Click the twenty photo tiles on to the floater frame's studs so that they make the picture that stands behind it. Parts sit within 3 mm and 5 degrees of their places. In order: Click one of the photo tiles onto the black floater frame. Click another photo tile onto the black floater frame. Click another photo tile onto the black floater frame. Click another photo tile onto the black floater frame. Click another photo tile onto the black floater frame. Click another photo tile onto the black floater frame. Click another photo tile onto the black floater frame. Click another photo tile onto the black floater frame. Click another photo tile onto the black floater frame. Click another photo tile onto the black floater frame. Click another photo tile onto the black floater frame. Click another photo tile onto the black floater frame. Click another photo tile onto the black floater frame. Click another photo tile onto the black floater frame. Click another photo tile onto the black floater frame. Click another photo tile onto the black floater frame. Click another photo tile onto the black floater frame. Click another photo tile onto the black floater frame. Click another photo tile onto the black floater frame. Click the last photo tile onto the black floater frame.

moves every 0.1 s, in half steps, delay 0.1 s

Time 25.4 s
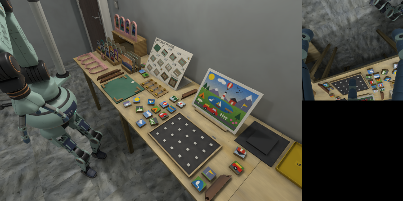C543 R390619351500600500530500595142t500418647i571541647m429541647e352526423

hold
B501501503
B502504511
B504509522
B507514532
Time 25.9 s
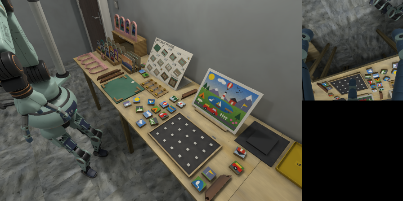C543 R392619353500600501528500596142t500418647i571541647m429541647e353526423

B509518542
B510521551
B511524560
B513527567
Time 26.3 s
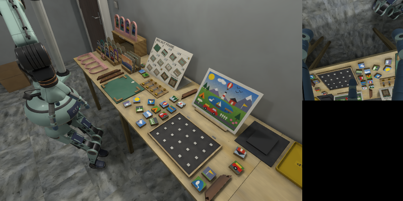C543 R409619368499600500515500599142t500418647i571541647m429541647e360526431

B514529571
B514531575
B514532578
B515533580
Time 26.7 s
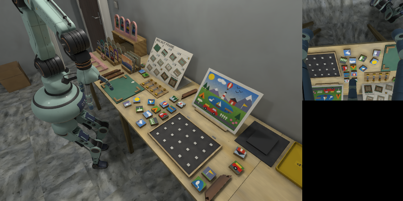C543 R432619396499600500492500600142t500418647i571541647m429541647e370526446

B515532578
B514531576
B514530573
B513528568
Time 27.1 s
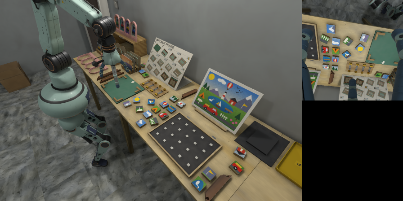C543 R449619431499600500469500595142t500418647i571541647m429541647e377526466

B512526562
B510522553
B508518544
B507514534
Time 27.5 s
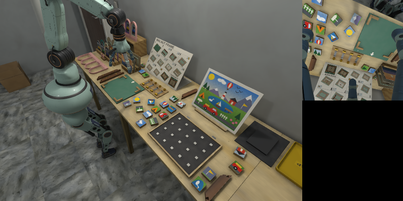C543 R456619461499600500453500588142t500418647i571541647m429541647e379526482

B505510525
B503505514
hold
hold
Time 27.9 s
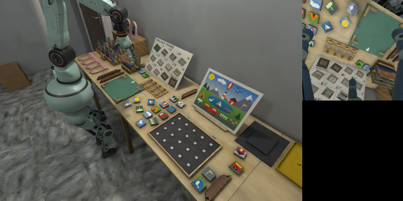C543 R457619471499600500447500585142t500418647i571541647m429541647e379526489

hold
hold
hold
R503500519500512500500t500509500i492495500m508495500
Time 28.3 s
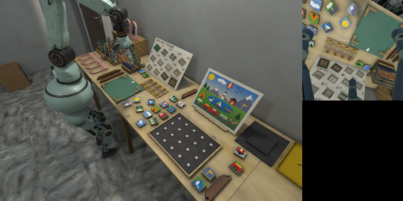C543 R457619471499600500447500585142t500418647i571541647m429541647e379526489

R508500541500524500500t500512500i490494500m510494500
R511500564498538501500t500511500i490495500m510495500
R515500585499550503500t500508499i491495499m509495499
R519500601499560503500t500506500i491495500m509495500
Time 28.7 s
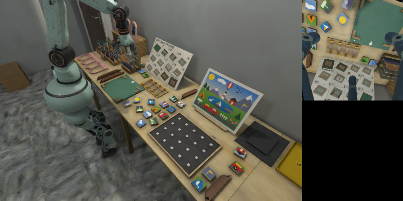C543 R459619481499600499467501595123t500430647i560535647m440535647e379526490

R520500607498566501500t500505500i491494500m509494500
R521500611500568500500t500506500i490494500m510494500
R519502612500568500500t500507500i490494500m510494500
R521502611498570501500t500508500i490495500m510495500
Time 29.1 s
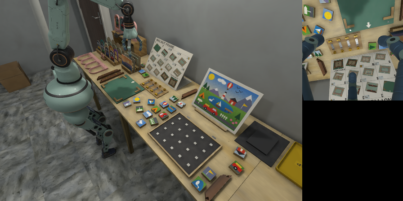C543 R464619504497600498516503599101t500438647i549528647m451528647e384528494

R521504611498568501500t500508500i490494500m510494500
R521512611500568500500t500508500i491495500m509495500
R519520612500570500500t500508500i496497500m504498500
R521530611497570499500t500509500i497498500m503498500
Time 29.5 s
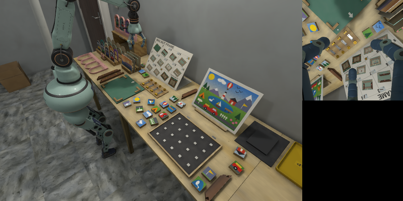C543 R468621529496600497563505578077t500447647i538522647m462522647e392532502

R521540609497566499500i499500500m501500500
R520548605497564499500t500502500i493496499m507496499
R519552603497564499500t500504500i499499500m501499500
R520554602497564499500i496498499m504498499
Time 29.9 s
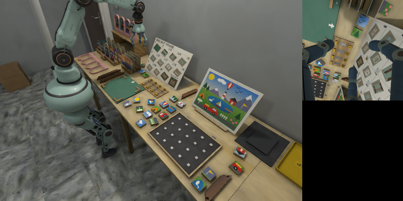C543 R473630552494600495592507538067t500454647i534520647m466520647e403541513

R521556604497566499500t500508499i494497499m506496499
R520556602497564499500t500502500i502501500m498501500
R519554601496562497500t500501500
R516550591496556497500
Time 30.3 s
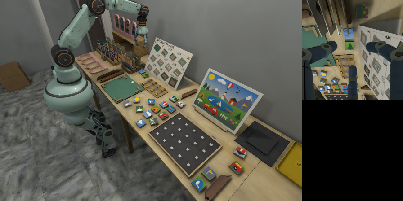C543 R477641575492600495599507491060t500460646i532519646m468518646e413555527

R515544580499550498500
R513532559499538498500
R510522540499526498500
R504512525499514498500
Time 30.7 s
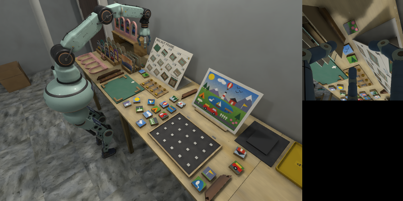C543 R480650590492599494591505459066t500459647i535520646m465520646e419573538

R501506511500508500500
R502502504
hold
hold
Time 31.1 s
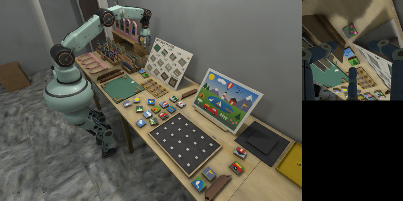C543 R481651593492600495589505454066t500459647i536520646m464520646e420577541

hold
R494520497499502494500t500497500i502502500m498501500
R486540496496506488500
R486550494497504490500
R490554494
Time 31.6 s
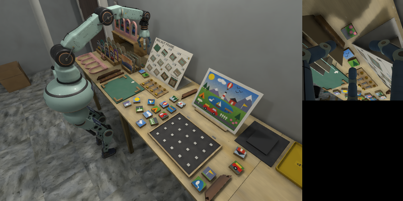C543 R480655592496600493588501452069t500458647i537521646m463521646e418574541

R492562493i501500500
R492568493
R492568493
R492568493
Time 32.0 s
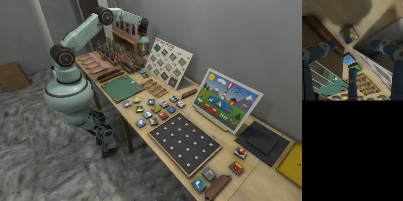C543 R477669591497600493588499452070t500457647i538522646m463521646e418575541

R492566493
R491568491
R491570491
R492566493
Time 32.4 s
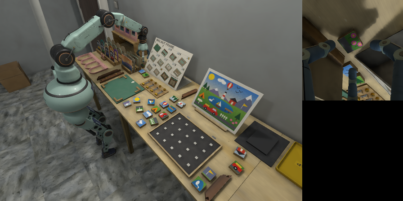C543 R476684589497600493588499452070t500457647i538522646m463521646e420580543

R493552495
R495534496
R499518498
R499512498
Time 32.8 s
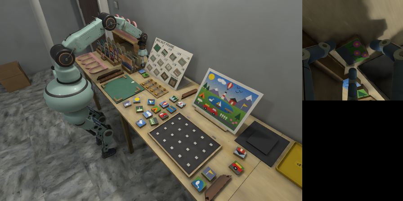C543 R474695588497600493588499452070t500457647i538522646m463521646e421585544

R497506499
hold
R500500500
Rt500506500i495497500m505497500
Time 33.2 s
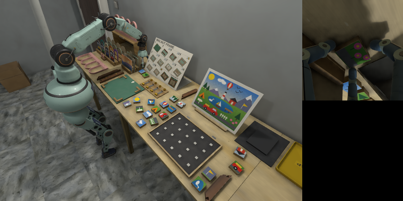C543 R474697588497600493588499452070t500457647i538522646m463521646e422586544

Rt500512500i490494500m510494500
Rt500512500i490494500m510494500
Rt500512500i490494500m510494500
Rt500502499i499500499m503498499
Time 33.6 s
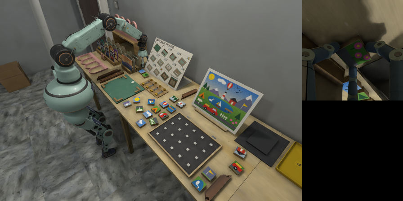C543 R474697588497600493588499452054t500465647i530517647m469519647e422586544

Rt500505498i496498498m507494497
Rt500508496i492495496m511491495
Ri491495497
hold
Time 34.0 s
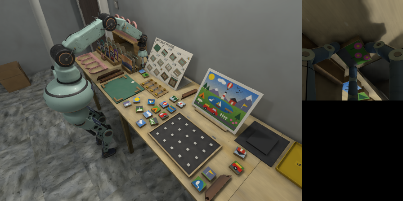C543 R474697588497600493588499452053t500465646i529516646m470519646e422586544

hold
Ri492497498
R501496502t500509498
R501490502
R501482502
R504474503
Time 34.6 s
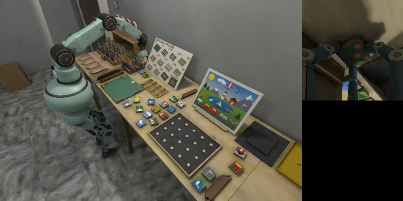C543 R474696588497600493588499452053t500465646i528516646m470518646e422585544

R507454505i493496498m510491497
R508436507
R508430507
R508430507
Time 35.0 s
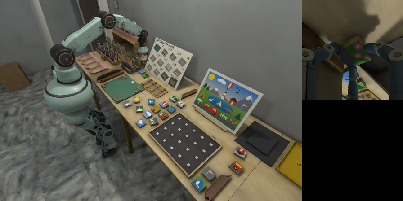C543 R475686589498600493588499452053t500465646i528516646m469518646e420581543

R508432507
R509432509m510490496
R509432509
R508432507
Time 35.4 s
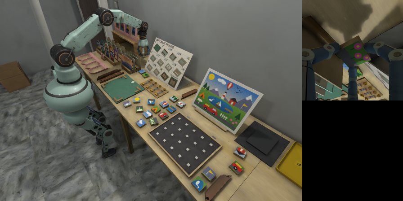C543 R477671590498600493588499452053t500465646i528516646m469518646e419576541

R508436507
R506444508
R506456506
R504472503
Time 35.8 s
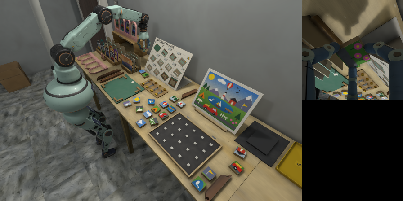C543 R479657592498600493588499452053t500465646i528516646m469518646e417573541

R503484501
hold
R500498500
hold
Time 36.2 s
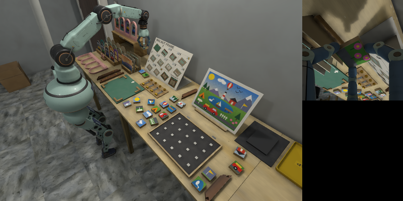C543 R479653592497600493588499452053t500465646i528516646m469518646e417573541

hold
Ri494497498m510490496
R501500497
R499500480500498500500
R499500460500494500500
R498500433500490500500
R499500412500486500500
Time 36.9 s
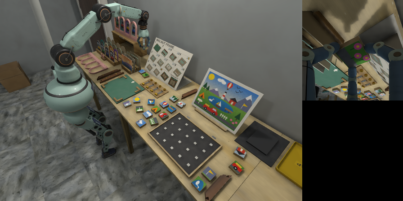C543 R479653588498600493589499454053t500465646i528516645m469517646e417569538

R499498396500484500500i495497499
R498498386500482500500
R498498386498482501500
R499500383498482501500
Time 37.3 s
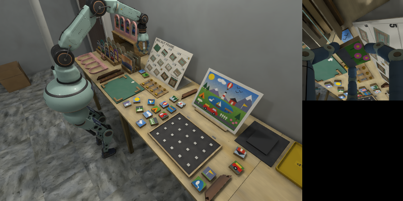C543 R479653567499600494593499464053t500465646i528516646m469517646e414556526

R498504386498482501500
R497510384498482501500
R498520386497482499500
R499530387499482498500
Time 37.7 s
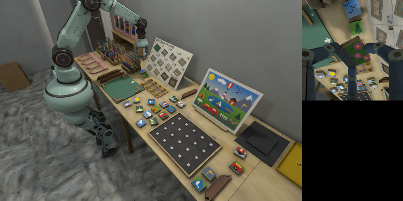C543 R478654541499600493597500478053t500465646i528516646m469517646e411547514

R499540392500482500500
R498546394498484501500
R498552399497484499500
R498556397497484499500
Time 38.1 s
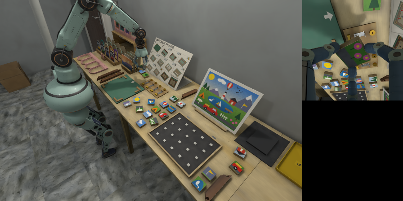C543 R477662517500600493600499491053t500465646i528516646m469517646e412545505

R498554397498484501500i496497499
R499552401498484501500
R498550406497486499500
R499544417499488498500
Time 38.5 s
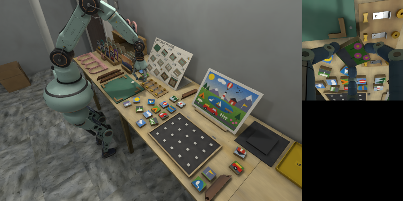C543 R476674495501600493600500504053t500465647i528516646m469517646e418548496

R499538426499488498500
R498538437498490501500
R499544464
R499552489
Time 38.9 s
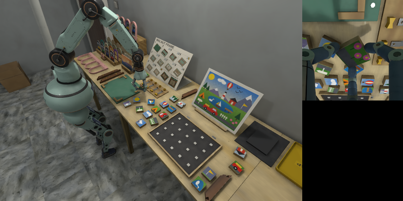C543 R476683479501600493599499512053t500465647i528516646m469517646e423552489

R500546500499500498500
R501538502
R500528500
R500520500
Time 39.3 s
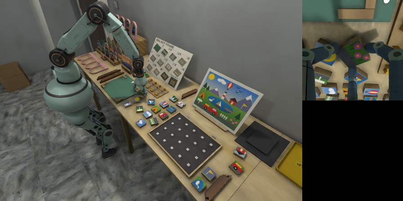C543 R476693477502600492599499513053t500465647i528516646m469517646e428558488

R500514500
R500512500t500507498i498498499m507493497
Rt500502499i499499500m503497499
Rt500499500i501501500m499500500
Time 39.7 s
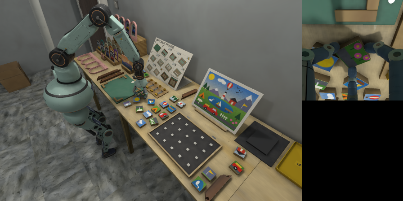C543 R476697477502600492599499513053t500465646i528516646m469517646e430561488

Rt500497500i503502500m497501500
Rt500495500i505503500m496502500
Ri504502500
Ri504502500
hold
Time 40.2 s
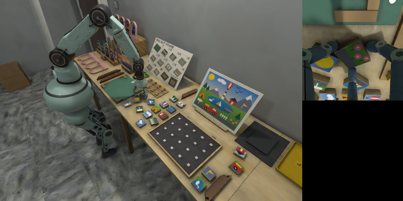C543 R476697477502600492599499513062t500460646i532519646m465520646e430561488

hold
R501494502
R501488502
R500480500
R500472500500502500500
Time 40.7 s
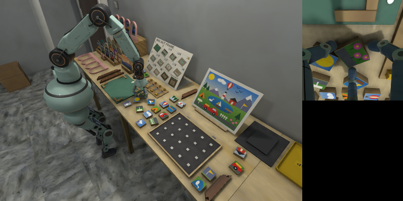C543 R476696477502600492599499513065t500459646i535520646m464520646e429560488

R500470500503516501500
R500474500506534499500
R502478499508546498500
R500484500509550500500
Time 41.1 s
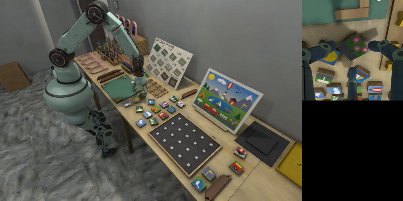C543 R476690477502600494600498500065t500459646i535520646m464520646e426556487

R502488499507546501500
R501490497505534502500
R500494500503522501500
R500498500503512501500
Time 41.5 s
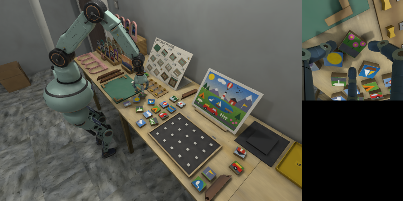C543 R476687477500600499595500468065t500459646i535520646m464520646e425555486

hold
R500500500500500500500
hold
hold
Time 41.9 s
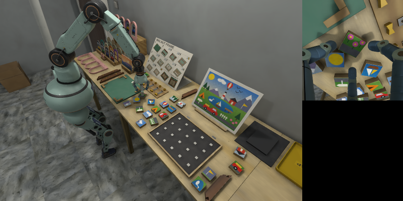C543 R476687477500600500593500462065t500459646i535520646m464520646e425555485

R499516498
R499532498
R499536498
R500526500
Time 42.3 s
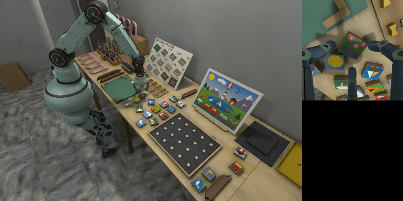C543 R476690477500600500593500462065t500459646i535520646m464520646e427557485

R500518500
R500512500
hold
hold
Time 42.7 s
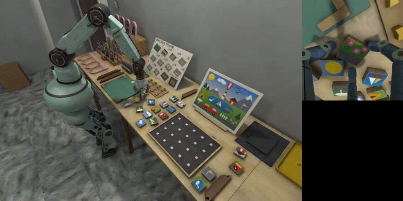C543 R476695477500600500593500463065t500459646i535520646m464520646e429560485

R500500500t500505500i496498500m505498500
Rt500512500i490495500m510495500
Rm510495500
Ri494497500
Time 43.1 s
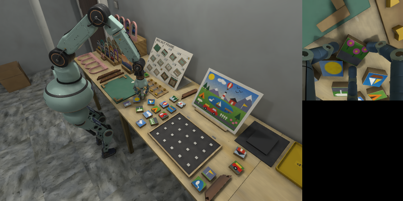C543 R476695477500600500593500463053t500466646i530517646m470517646e429560485

Rt500499499i498499499m503499499
Rt500500499i496498498m505498498
hold
Rt500506499i491495498m509495498
Rt500507499i490495498m510495498
R500500500t500507498i489494497m511494497
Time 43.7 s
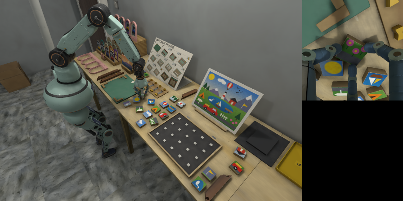C543 R476695477500600500593500463047t500470646i528515646m472515646e429560485

R500500500t500505498i488494496m512494496
R500498500
R500496500t500504499
R500490500
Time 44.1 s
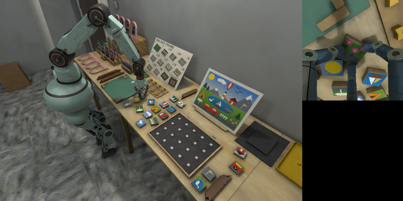C543 R476694477500600500593500463043t500474645i528514646m472514646e429559485

R500482500
R500474500
R500468500
R500472500
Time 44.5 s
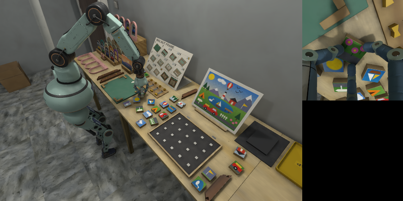C543 R476691477500600500593500463043t500474645i528514646m472514646e427557485

R500480500
R500490500
R500494500
hold
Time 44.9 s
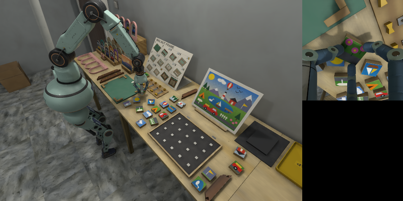C543 R476686477500600500593500463043t500474645i528514646m472514646e425554485

hold
hold
R500488500
R500476500
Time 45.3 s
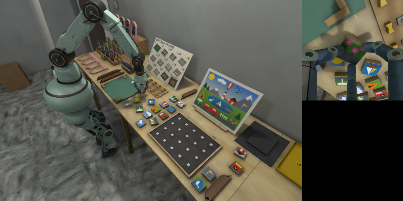C543 R476686477500600500593500463043t500474645i528514646m472514646e424554485

R500472500
R500472500
R500476500
R500482500
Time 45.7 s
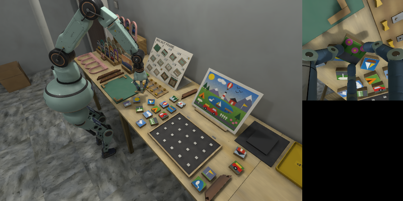C543 R476680477500600500593500463043t500474645i528514646m472514646e421551486

R500488500
R500494500
hold
hold
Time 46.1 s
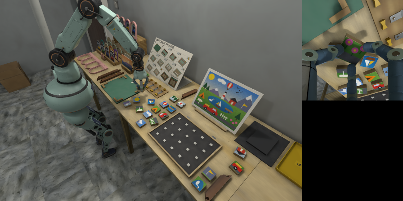C543 R476677477500600500593500463043t500474645i528514646m472514646e420549486

hold
B499499500
B498497500
B498494500
B497492500
B496492500
